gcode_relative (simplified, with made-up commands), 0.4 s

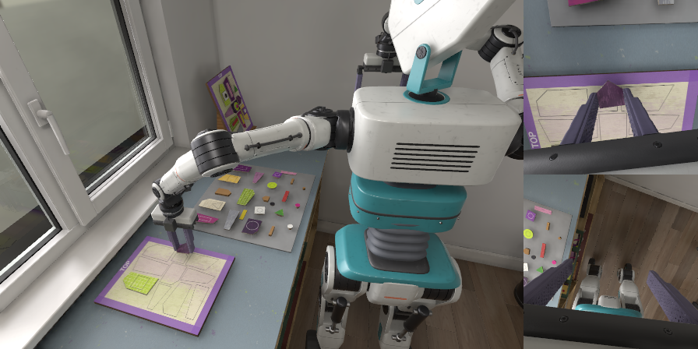R 370 40 1152, 0 0 -100, 0 -100 0, 128. L -46 661 809, 1 0 -100, -6 -100 0, 43. Base. Camera -673 280 1590, 80 14 -59, 14 -99 -4

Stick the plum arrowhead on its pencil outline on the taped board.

T2 G91 G1 X-18.3 Y12.6 Z-1.5 A-0.1 B0.1 C-4.7 S39.0
